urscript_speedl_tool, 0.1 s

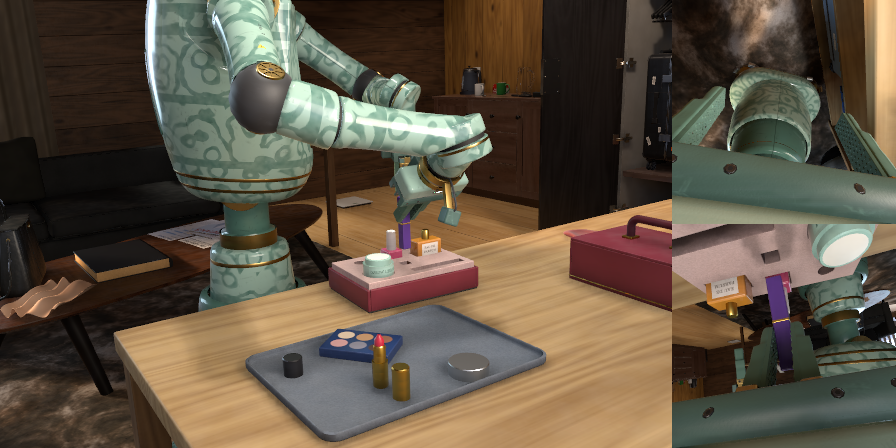R 107 252 1085, -32 65 69, -90 1 -44, 15. L 133 280 1421, 0 100 0, 2 0 -100, 110. Base. Camera 394, -1 24 97, 100 5 0

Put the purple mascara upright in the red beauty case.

speedl(in_tool([0.030, 0.005, 0.034, 0.00, 0.00, 0.00]), a=5) # right
rq_move(255) # right
speedl(in_tool([0.000, 0.000, 0.000, 0.00, 0.00, 0.00]), a=5) # left
rq_move(0) # left
set_base([0.000, 0.000, 0.00])
